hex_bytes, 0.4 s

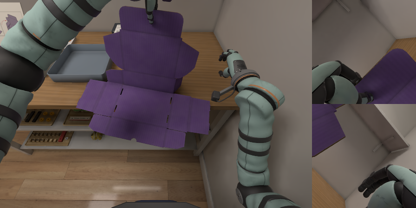R 229 293 393, 2 68 73, 3 -73 68, 31, tips 13 17 104, 18 61 105, 3 61 105. L -13 165 441, 5 96 26, -21 27 -94, 0, tips 12 -38 104, 18 -49 107, 4 -48 106. Base. Head 0 40. Camera 1285, 0 79 61, 100 0 0

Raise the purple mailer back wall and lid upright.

8008008008008008009BE8008008008008008008008008008037E580B800800800FFF800800800800800800800800800800800800800800
